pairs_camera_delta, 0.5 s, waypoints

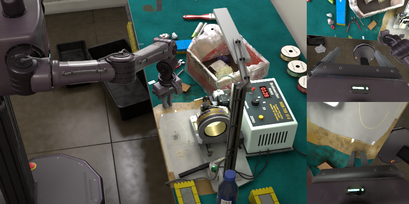R 56 9 2064, 2 72 70, -83 40 -39, 15. L 12 -396 1963, 2 72 70, 16 68 -71, 110. Camera 1454, -2 -72 -70

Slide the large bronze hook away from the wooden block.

R: position x=-23 y=+12 z=-7 rotation rx=-0.7 ry=-22.5 rz=-21.7 grip=-1 | L: position x=+0 y=+0 z=+0 rotation rx=+0.1 ry=+0.0 rz=+0.0
